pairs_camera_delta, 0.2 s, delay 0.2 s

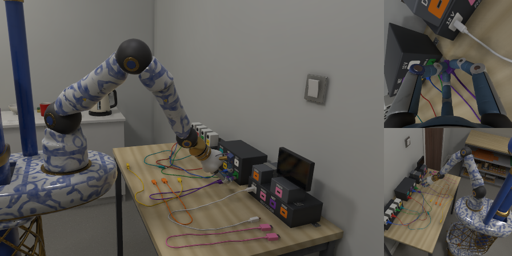R 137 184 1159, 61 61 50, -64 75 -13, 8, tips 0 -9 142, 13 4 144, -13 4 144. Base. Camera 547, 4 -96 -27

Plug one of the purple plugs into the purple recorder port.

position x=+27 y=+11 z=-94 rotation rx=+1.1 ry=+2.5 rz=-1.8 grip=-8 thumb thumb_x=+0 thumb_y=+3 thumb_z=-1 index index_x=-20 index_y=-4 index_z=-11 middle middle_x=+20 middle_y=-4 middle_z=-10 | base forward=+0 left=+0 turn_left=+0.0
